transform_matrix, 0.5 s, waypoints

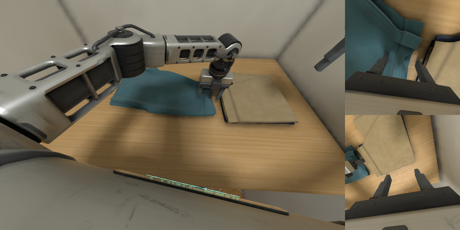R 449 -346 232, 0 0 -100, -1 -100 0, 63. L 488 -73 22, 0 0 -100, 7 -100 0, 72. Base. Head 12 57. Camera 108 14 412, 53 11 -84, 20 -98 0
right matrix: 1.000 -0.011 0.004 0.449 -0.011 -1.000 0.001 -0.346 0.004 -0.001 -1.000 0.232; gripper: 0.063
left matrix: 0.998 0.065 -0.002 0.488 0.065 -0.998 0.001 -0.073 -0.002 -0.002 -1.000 0.022; gripper: 0.072
base: 0.000 0.000 0.000
head: 0.203 0.998

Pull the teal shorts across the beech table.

right matrix: 1.000 -0.011 0.003 0.449 -0.011 -1.000 0.001 -0.346 0.003 -0.001 -1.000 0.231
left matrix: 0.998 0.064 -0.009 0.489 0.065 -0.995 0.080 -0.083 -0.004 -0.080 -0.997 0.021
